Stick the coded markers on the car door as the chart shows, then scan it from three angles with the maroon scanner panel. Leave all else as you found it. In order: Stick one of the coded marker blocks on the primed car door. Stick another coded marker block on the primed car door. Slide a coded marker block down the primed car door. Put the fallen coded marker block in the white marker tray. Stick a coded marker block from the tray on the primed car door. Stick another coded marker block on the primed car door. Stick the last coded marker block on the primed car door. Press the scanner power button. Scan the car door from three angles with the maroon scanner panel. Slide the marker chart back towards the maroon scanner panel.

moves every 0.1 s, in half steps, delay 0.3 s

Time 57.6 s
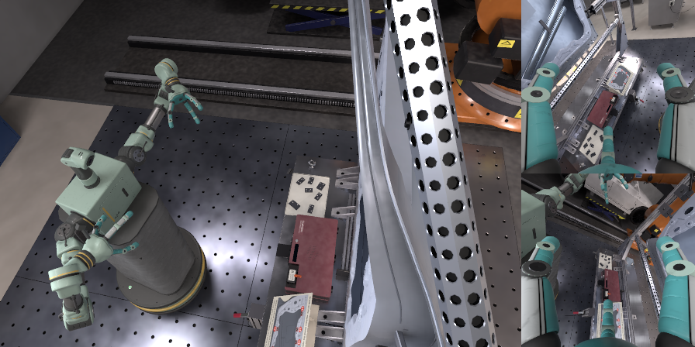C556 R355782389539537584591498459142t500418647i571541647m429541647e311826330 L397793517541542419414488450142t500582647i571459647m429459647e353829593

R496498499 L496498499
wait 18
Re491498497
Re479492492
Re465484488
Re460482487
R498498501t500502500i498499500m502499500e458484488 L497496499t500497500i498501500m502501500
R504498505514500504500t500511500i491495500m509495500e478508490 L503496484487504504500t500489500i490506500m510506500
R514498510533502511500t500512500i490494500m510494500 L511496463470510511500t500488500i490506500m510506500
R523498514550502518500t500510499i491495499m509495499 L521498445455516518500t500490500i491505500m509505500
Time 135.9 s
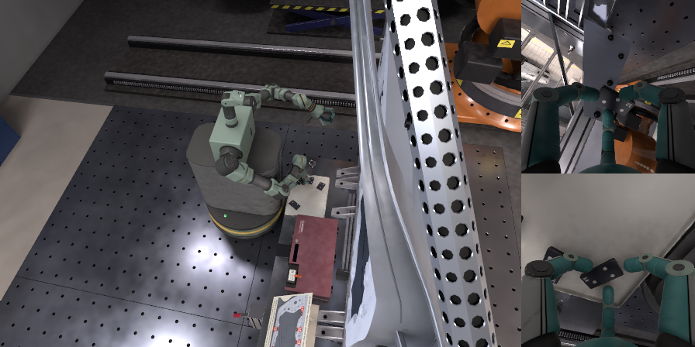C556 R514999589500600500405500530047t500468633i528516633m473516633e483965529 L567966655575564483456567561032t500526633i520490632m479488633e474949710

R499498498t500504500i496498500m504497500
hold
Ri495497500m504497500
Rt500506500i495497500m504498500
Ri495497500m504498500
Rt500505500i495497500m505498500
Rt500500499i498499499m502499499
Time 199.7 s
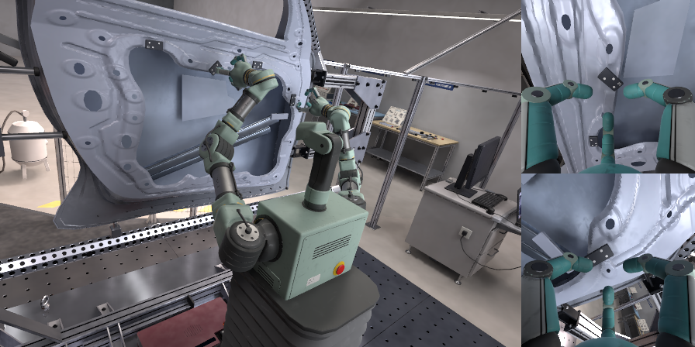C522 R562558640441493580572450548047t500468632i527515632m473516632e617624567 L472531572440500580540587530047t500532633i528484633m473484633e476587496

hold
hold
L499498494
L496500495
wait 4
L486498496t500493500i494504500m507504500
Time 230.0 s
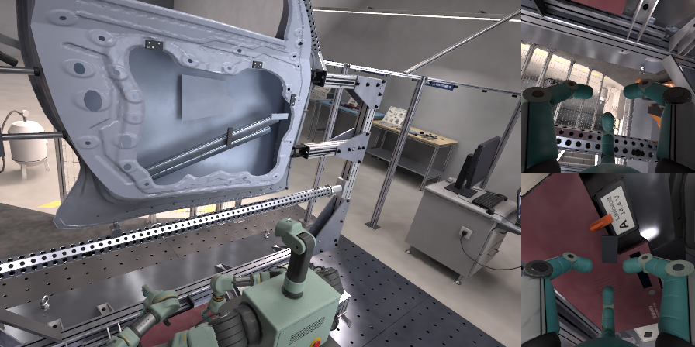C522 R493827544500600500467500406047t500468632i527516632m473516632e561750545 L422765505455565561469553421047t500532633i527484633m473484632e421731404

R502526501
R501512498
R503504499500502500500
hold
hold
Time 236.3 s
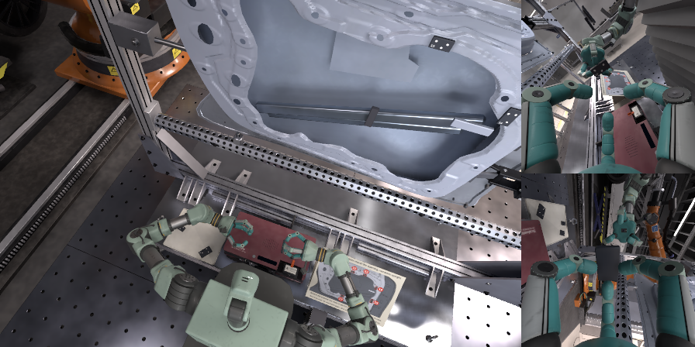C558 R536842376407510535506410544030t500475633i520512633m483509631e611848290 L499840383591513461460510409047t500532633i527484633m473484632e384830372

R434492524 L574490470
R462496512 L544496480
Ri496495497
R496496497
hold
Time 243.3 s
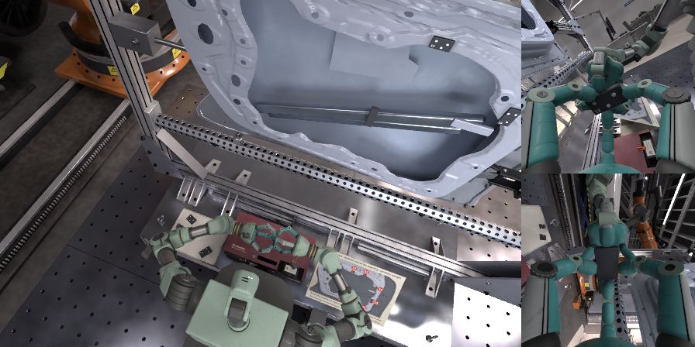C558 R526834380407501538518413546029t500474633i521512632m484509630e607851295 L525834376595499470470502405038t500531633i522486631m479487631e403847374

Rt500496500i504503500m496502500 Lt500496499i496503499m503502499
Rt500494500i507505501m492505501
Ri507505501m492505501
Ri504503500m494505501 Li497501499
R501498497t500501500i501500500m497503501 Lm504501499
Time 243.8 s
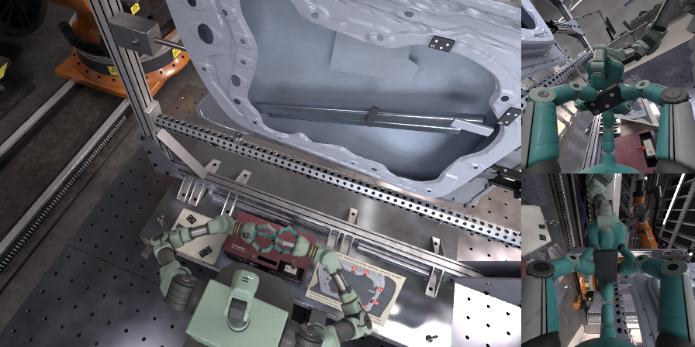C558 R526833380407501538518413546037t500470633i524513632m480510630e607851295 L525834376595500470470502405035t500528632i522488631m478488631e403847374

R506498495i499499500
R518498491m499501501 L499498498
R533498486
R559498475
R587496463 Li496500499
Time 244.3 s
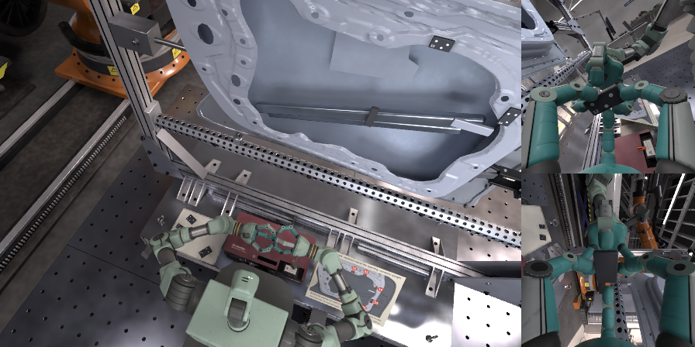C558 R526834380407501538518413546047t500468633i528516633m473515632e607851295 L526834376595500470470502405034t500527632i522488631m479488632e403847374

R589496463
R562496471
hold
hold
Lm505501498
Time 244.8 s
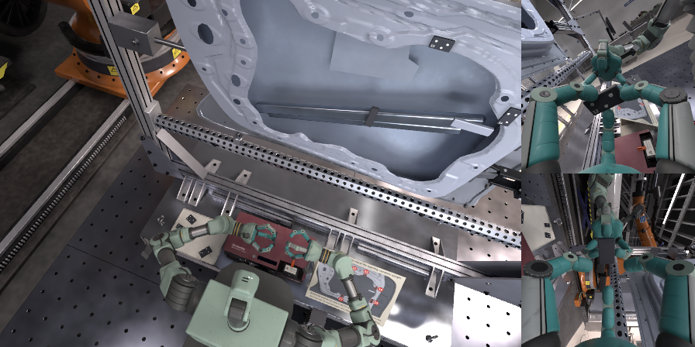C558 R540833374407501538518413546047t500468633i528516633m473515632e612848287 L526834376595500470470502405034t500526632i521488632m478488632e403847374

hold
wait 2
R497498499 Lt500500501
hold
Lt500499500i497501499m503501499
Lt500500499i498501499m502501499
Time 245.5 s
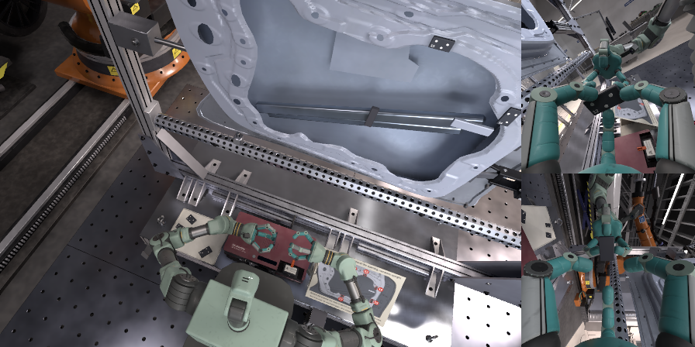C558 R542833373407501538518413546047t500468633i528516633m473515632e613847284 L526834376595500470470502405034t500526632i521488632m479488632e403847374

hold
hold
R538502481 L456502511i497501499m503501499
R570512465498500496500 L420508520504500503500
R569538459493498481500 L415528518515502513500i498500499
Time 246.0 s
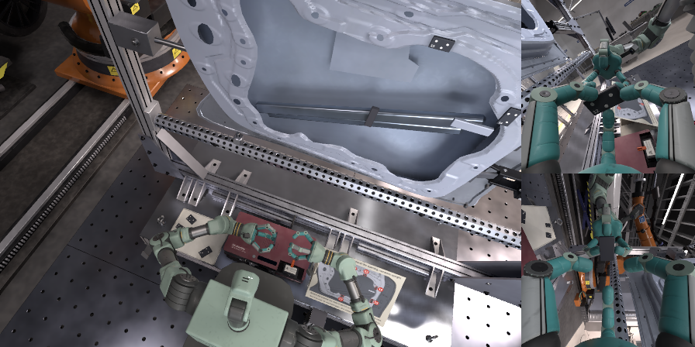C558 R542834373407501538518413546047t500468633i528516633m473515632e613847284 L526834376595500470470502405034t500527632i521488632m478489632e403847374

R534562465486496467500 L444548503529504522500
R502584477481496453500 L473568495539506530500t500499500i497501499
R493596486479500448500 L486578498544504534500i498500499
R497598490480504445500 L487580504546502538500
R506594495480508445500 L485578510546500538500
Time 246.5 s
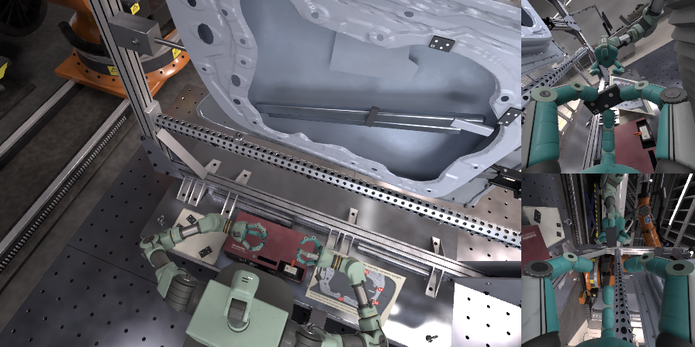C558 R551839368407509537511414549047t500468633i528516633m473515632e617843278 L514838378595507469469506405034t500527632i521488632m478489632e394843370

R519588497482512446500 L480574519544498539500m502500499
R528582502485518447500 L477572529544496539500
R538572508488522448500 L471566541544492539500
R545564513490526449500 L469562549544488539500
R553554516495530449500 L465552555545486536500i498501499
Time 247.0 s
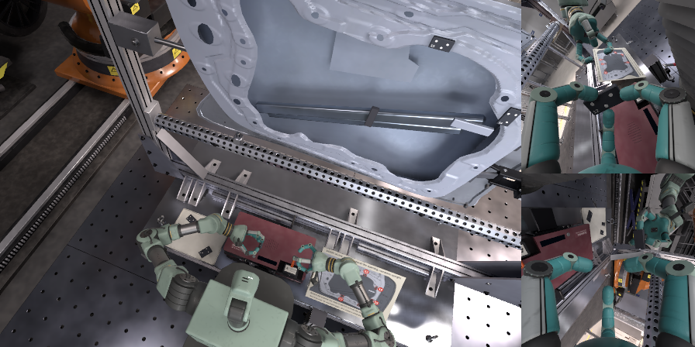C558 R551860366419547535482423562047t500468633i528516633m473515632e621836279 L511856380589539475463527411034t500527632i522488632m479489632e392836374

R557544521498532452500 L463546561545484536500
R563532522501536453500 L460536567544482534500
R566520525505538455500 L457528571544478534500
R569508526508540458500 L453518577543476532500
R572498527512542461500 L452510578544474530500
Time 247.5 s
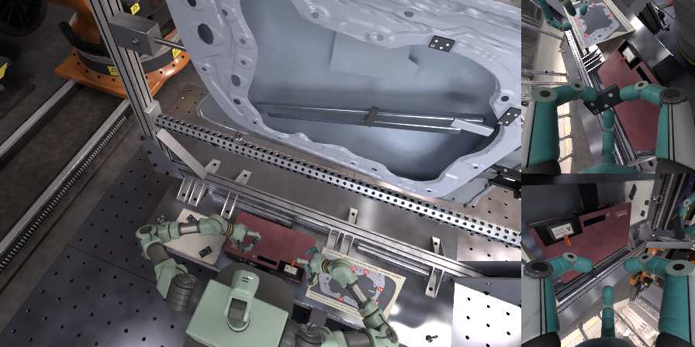C558 R561875369448574543469437571047t500468633i528516633m473515632e623833280 L504870391576566498460544419034t500526632i521488632m479488632e391833376

R571488525515542463500 L450498579543474528500m503501499
R571478525519544466500 L447490578545472527500i497501499
R567466522522544469500 L444478577544470525500
R567458522526544471500 L442470576546468524500
R563448520529542472500 L440460572544468521500i496501498
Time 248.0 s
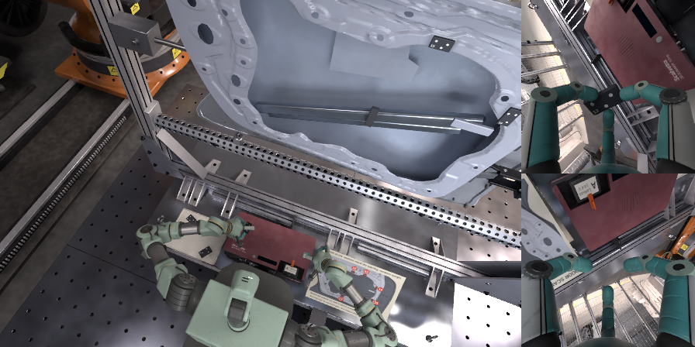C558 R579877376490581558473442577047t500468633i528516633m473515632e621835282 L493874409555576535461560430034t500526632i522488632m479488632e392833377

R559448515530540476500 L442456567543470519500t500499499
R540458509522528482500 L458464546530478512500
R521476503513516491500 Lm504501498
hold
L499496498503498501500t500501500i498500499m502500499
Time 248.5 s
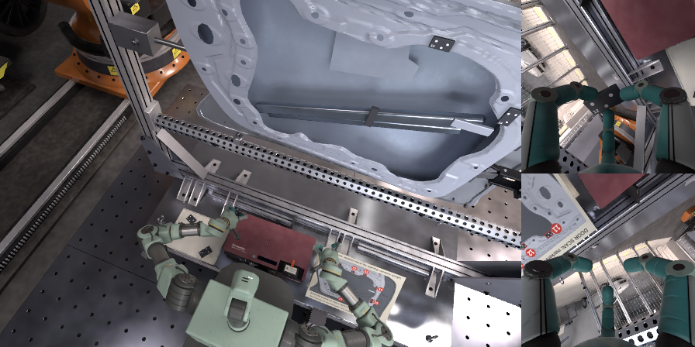C558 R592869380521569569482433572047t500468633i528516633m473515632e619838283 L482869424534569564464573441034t500526632i521488632m479489632e392834377

L499498498t500500501
hold
Lt500499500
Lt500500499
Lt500500499i497501499m503501498
